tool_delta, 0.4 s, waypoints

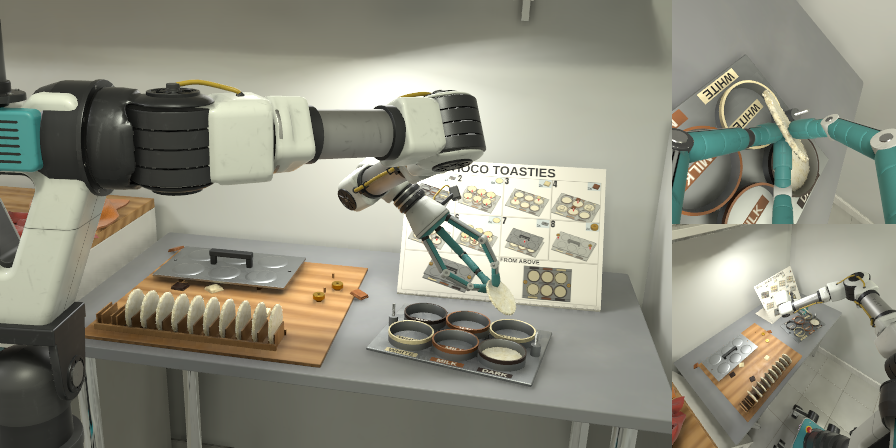R 290 548 1263, 67 65 -35, -17 -32 -93, 3, tips 0 -8 198, 10 5 199, -5 1 198. Base. Camera 1421, 0 32 95, 100 -1 0

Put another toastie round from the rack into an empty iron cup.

R499486538494518487497t500503499i493496498m505498498
